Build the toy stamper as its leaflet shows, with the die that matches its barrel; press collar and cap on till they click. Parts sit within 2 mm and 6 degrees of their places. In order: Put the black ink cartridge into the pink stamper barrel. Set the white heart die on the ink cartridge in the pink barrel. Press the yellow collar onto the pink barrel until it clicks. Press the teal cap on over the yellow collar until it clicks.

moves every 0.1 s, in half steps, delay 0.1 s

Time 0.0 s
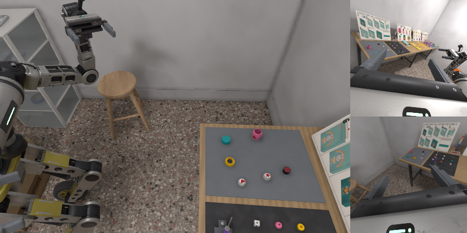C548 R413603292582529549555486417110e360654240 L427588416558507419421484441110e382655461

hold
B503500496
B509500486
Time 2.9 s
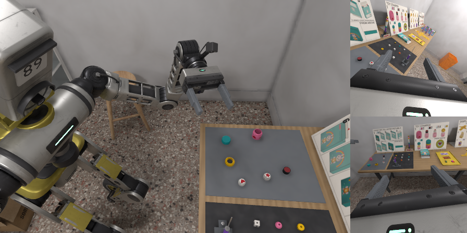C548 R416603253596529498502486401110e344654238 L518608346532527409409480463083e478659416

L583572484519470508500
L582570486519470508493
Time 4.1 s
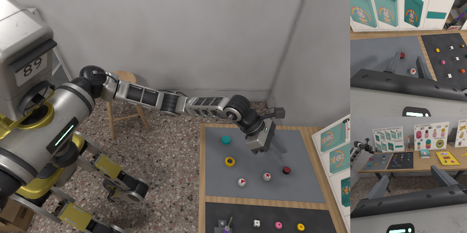C548 R416603253596529498502486401110e344654238 L571655336566565462453495412042e484652399

L543534493509484504500e515456471
L528520495505490503500e510466478
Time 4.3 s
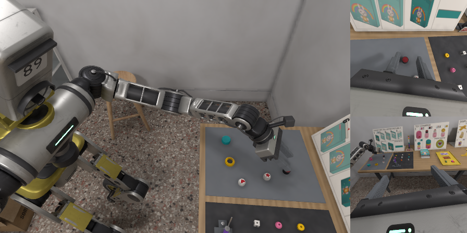C548 R416603253596529498502486401110e344654238 L577660335567568470459499409042e486646396

L514508497502494501500e505482489
L504500498500498500497
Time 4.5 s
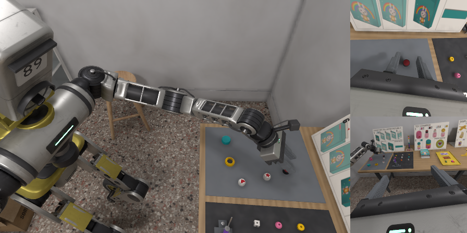C548 R416603253596529498502486401110e344654238 L580662335567569473462500407042e487642393

L501498498500500500497
hold
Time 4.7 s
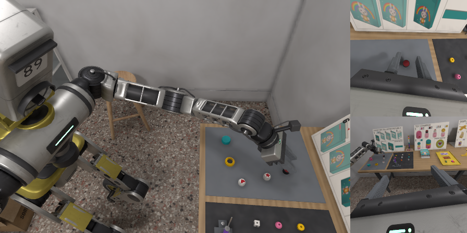C548 R416603253596529498502486401110e344654238 L580662335567569473463500407039e487642393

hold
hold
L497512501e499502509
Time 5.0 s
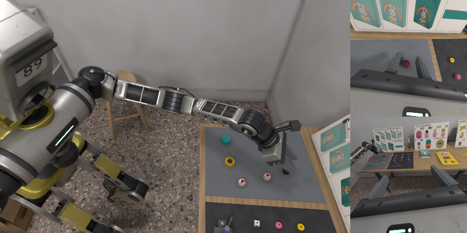C548 R416603253596529498502486401110e344654238 L580662335567569473463500407039e487642392

L496526502500500500497e499506516
L496530502e498508513
